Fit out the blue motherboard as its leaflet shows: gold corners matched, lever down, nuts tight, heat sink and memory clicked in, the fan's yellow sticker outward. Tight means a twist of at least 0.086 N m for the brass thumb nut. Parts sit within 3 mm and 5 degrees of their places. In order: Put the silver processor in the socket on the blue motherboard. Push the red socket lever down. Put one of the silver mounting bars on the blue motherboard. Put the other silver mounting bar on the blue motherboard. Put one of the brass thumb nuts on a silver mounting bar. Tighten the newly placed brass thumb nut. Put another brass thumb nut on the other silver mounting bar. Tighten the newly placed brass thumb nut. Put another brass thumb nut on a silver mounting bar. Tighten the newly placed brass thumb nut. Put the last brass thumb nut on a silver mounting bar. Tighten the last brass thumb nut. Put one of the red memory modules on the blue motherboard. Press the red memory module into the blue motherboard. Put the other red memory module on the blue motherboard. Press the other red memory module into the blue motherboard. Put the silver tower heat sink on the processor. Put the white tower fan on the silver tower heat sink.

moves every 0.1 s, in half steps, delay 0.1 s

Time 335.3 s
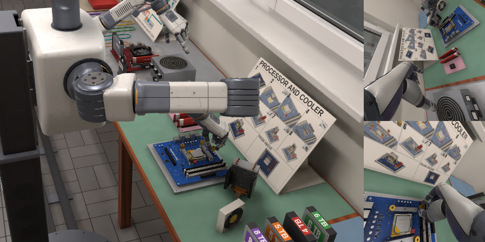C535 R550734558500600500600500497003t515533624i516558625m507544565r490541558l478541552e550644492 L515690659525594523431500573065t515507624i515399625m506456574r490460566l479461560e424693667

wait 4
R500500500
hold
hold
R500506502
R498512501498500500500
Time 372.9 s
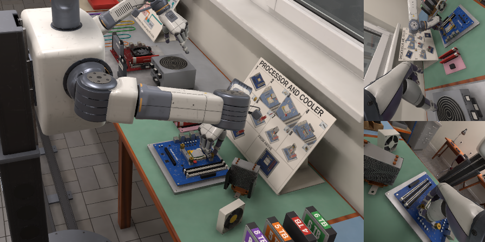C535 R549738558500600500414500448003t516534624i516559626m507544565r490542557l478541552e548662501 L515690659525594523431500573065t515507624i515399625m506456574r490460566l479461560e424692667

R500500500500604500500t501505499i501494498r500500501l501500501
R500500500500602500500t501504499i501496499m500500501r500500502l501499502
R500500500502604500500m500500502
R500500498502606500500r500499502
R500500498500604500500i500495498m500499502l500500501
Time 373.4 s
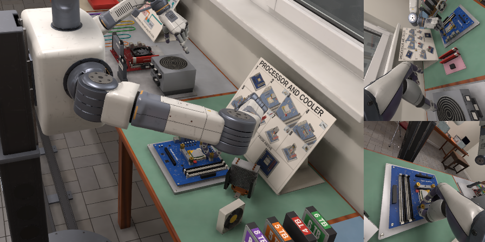C535 R549738558500600500412500548003t515533625i516559626m507544567r490542559l479540554e548664478 L515690659525594523431500573065t515507624i515399625m506456574r490460566l479461560e424692667

R500500500500594500500t501505498i500494498
R500500500502576499500t502506498m499500500r499500499
R500500500502548499500t502507498i501493498m500501499l500500499
R500500500502522500500t502505499i501495499r500501499
hold
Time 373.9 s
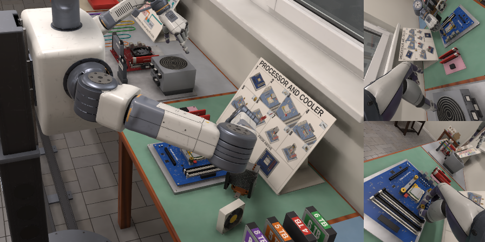C535 R549738558500600500452500588003t515533624i516558626m506544567r490541559l478541554e546661465 L515690659525594523431500573065t515507624i515399625m506456574r490460566l479461560e424692667

Rt501505499m500499501r500500501l501500501
hold
Rt501503499i500498499m500500501
Rt501500500i500501500m500501499r500500499l500500499
Rt500498500i500502500
Rt500496500i499504500
Rt500493500i499508500m500500502r500500501l500500501
Rt500496500m500498504r500499503l500498503
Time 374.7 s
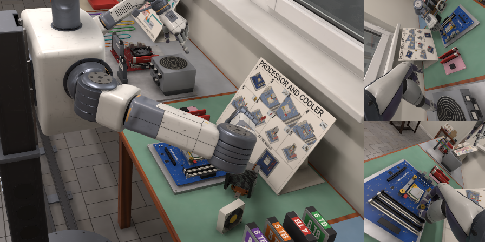C535 R549738558500600501453499588010t515529624i515562626m507545567r490541559l478540554e545661465 L515690659525594523431500573065t515507624i515399625m506456574r490460566l479461560e424692667

Rt500499500i500504500m500499505r500498503l501498503
Rm500499504r500498503l501499503
R500500500498488500500r500500502
R500500500498464500500i500499500m499500502r500500502l500500502
R500500500500436500500r500500502
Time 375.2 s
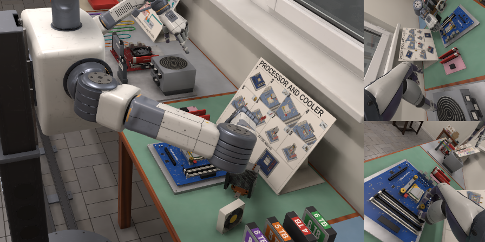C535 R549738558500600500443500582012t515528624i516566626m507543573r490540564l479539558e546662467 L515690659525594523431500573065t515507624i515399625m506456574r490460566l479461560e424692667

R500500500500410500500r500500502
R500502500500396500500l500501501
R500500502500390500500
R500500502498390500500m500500501
R500498500498388500500
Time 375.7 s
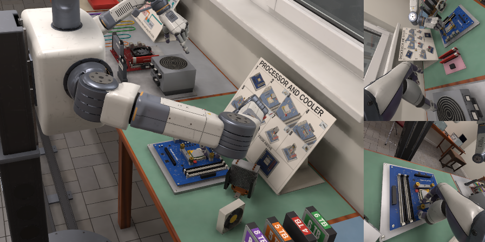C535 R549739558500600501400500505012t515528624i516566626m506543574r490540566l479539559e549665489 L515690659525594524431500573065t515507624i515399625m506456574r490460566l479461560e424692667

R500500500498390500500
R500500500498388500500
R502500500499390498500
R502500499499390498500e494472552
R500500498499390498500
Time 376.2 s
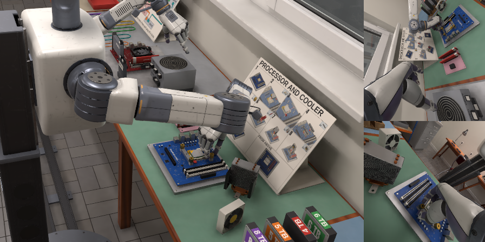C535 R549738558500600501441501419012t515528624i516566626m506543574r490540566l479539559e548661507 L515690659525594523431500573065t515507624i515399625m506456574r490460566l479461560e424692667

R500500500499390498500
R500500500498390500500
R500498500498390500500
R500500500500388500500
R500500500500390500500
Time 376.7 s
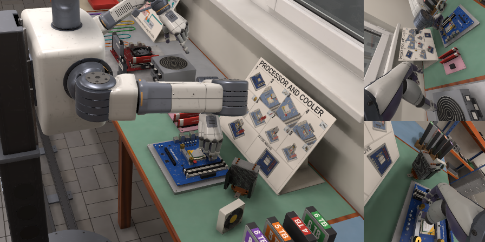C535 R549738558500600500537500407012t515528624i516566626m506543574r490540566l479539559e548653511 L515690659525594523431500573065t515507624i515399625m506456574r490460566l479461560e424692667

R500500500500390500500
R500500500500392500500e504454472
R500500500500392500500 Le502502500
R500498500500392500500e508462438
R500498500502392500500e510482412
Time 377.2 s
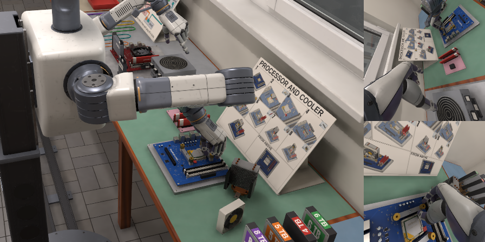C535 R549738559500600499598500482012t515528624i516566626m506543574r490540566l479539559e549641501 L515690660525594523431500573065t515507624i515399625m506456574r490460566l479461560e425692667

R499504498502390500500e507516384
R500502498502400500500e500538369
R502500499502420500500e493536389
R502498499502442500500e490526422
R502500500502458500500e490522444
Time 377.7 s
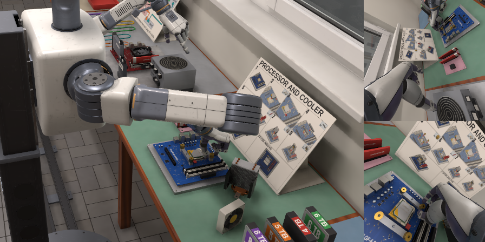C535 R549738558500600500581500558012t515528624i516566626m506543574r490540566l479539559e549647475 L515690659525594523432500573065t515507624i515399625m506456574r490460566l479461560e424693667

R502502500502472500500
hold
hold
Re501506496
hold
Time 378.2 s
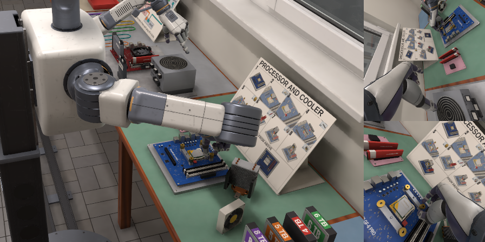C535 R549738558500600500573500568012t515528624i516566626m506543574r490540566l479539559e548649471 L515690659525594523431500573065t515507624i515399625m506456574r490460566l479461560e424693667

hold
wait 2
Rt500505500i500494500
hold
Rt500505500i500493500
Rt500505500i501493500
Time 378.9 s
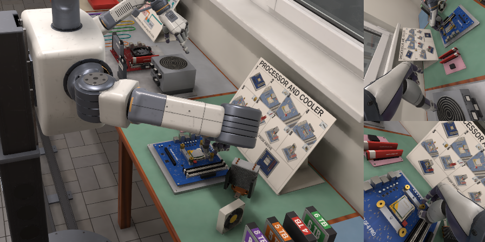C535 R549738558500600500573500568005t515532624i516561626m506543574r490540566l479539559e548649471 L515690659525594523431500573065t515507624i515399625m506456574r490460566l479461560e425693667

Ri500498499
Rt500503499i501495498
Rt500507497i501491496m500500497r500501498l500500498
Rr500500497
R500500500500510500500i501490497m500500497r500500497l501500497
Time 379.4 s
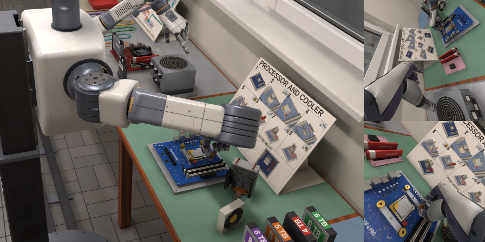C535 R549739558500600500573500568003t515534624i516559625m506543572r490540564l478539558e548649471 L515690659525594523431500573065t515507624i515399625m506456574r490460566l479461560e424693667

R499500498500532500500m500500497r500500497
R499500498500558500500i501491498m500500497r500500497l501501498
R500500500498580500500m500500497r500500497l500500498
R500500500498594500500
R498500500498600500500t502507498m500500497r500501498l500500498
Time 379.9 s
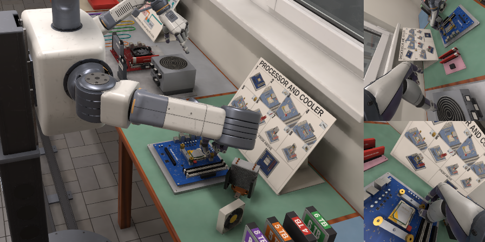C535 R549739558500600500596500528002t514533624i516558626m506544569r490540560l479540555e549657481 L515690659525594523431500573065t515507624i515399625m506456574r490460566l479461560e425693667

R498500500500598500500
R498500500500598500500e496534571
R498500500498600500500m500501498r499501499l500501499e495506581
R496500499498598501500e496472587
R498500501498598501500e495448583
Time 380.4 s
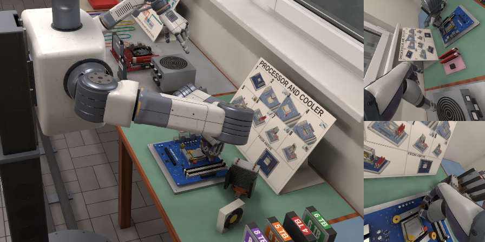C535 R549739558500600501576500435003t515534624i516558626m506545565r490541558l478541553e549661501 L515690659525594524431500573065t515507624i515399625m506456574r490460566l479461560e424692667

R498500501498598500500e493460566
R498500501500590500500
R498500501500572502500
R500500502500548502500
hold
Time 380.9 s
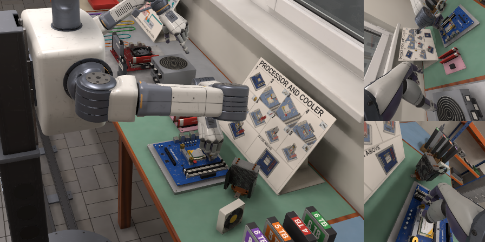C535 R549739558500600500519500402003t515534624i516558626m506545565r490541558l478541553e547659510 L515690659525594523431500573065t515507624i515399625m506456574r490460566l479461560e424692667

hold
R498500501502500500500
hold
hold
R500500502500516500500t502512497i502486495r500501500
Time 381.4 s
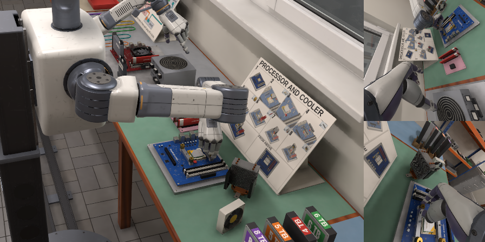C535 R549739558500600500514500401003t515534624i516558626m506545565r490541558l478541553e547659510 L515690659525594523431500573065t515507624i515399625m506456574r490460566l479461560e424692667

R500500502500532500500t503520493i504479491
R500500502500538500500t503522492i504477490m500500499r500501499l500500499
R500500502502538500500i504476489m500500498r500501498l500501499
R500500502502538500500t504522492l500501499e500498498
R500500500500538500500e501486504
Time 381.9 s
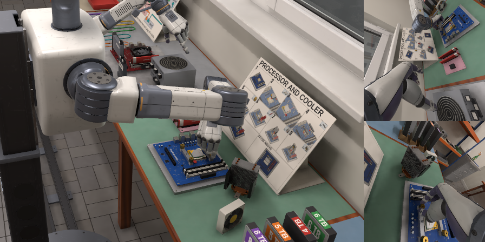C535 R549739558500600500481500402001t514535624i517557626m506545563r490543556l478542552e547661510 L515690659525594523431500573065t515507624i515399625m506456574r490460566l479461560e424693667

R500500502500538500500t506522492
R500498502500538500500
R500500502502524500500
R500500502
hold
